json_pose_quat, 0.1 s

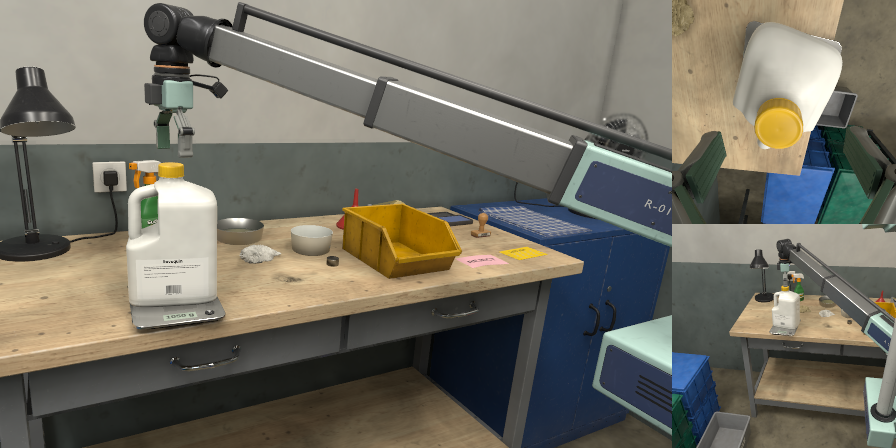R 768 679 312, 0 0 -100, -98 -18 0, 96. Base. Camera -267 886 481, 84 -46 -27, -46 -88 6
{"arm": {"position": [0.768, 0.679, 0.312], "rotation": [0.001, -0.768, 0.640, -0.001], "gripper": 0.096}, "base": [0.000, 0.000, 0.000]}

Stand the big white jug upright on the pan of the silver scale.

{"arm": {"position": [0.735, 0.648, 0.350], "rotation": [0.000, -0.768, 0.640, 0.000]}}
